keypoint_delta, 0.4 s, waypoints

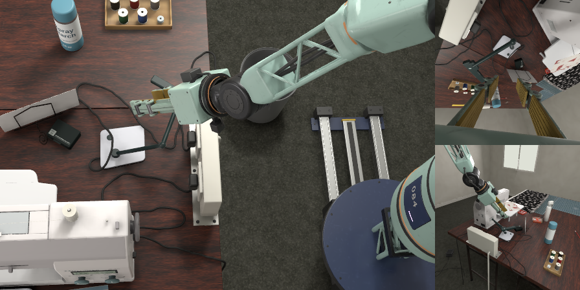R -43 1289 603, -58 76 28, -72 -33 -61, 56. Camera 1566, 9 93 36, 100 -9 0

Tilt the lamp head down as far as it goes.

R568510559495480527528530488
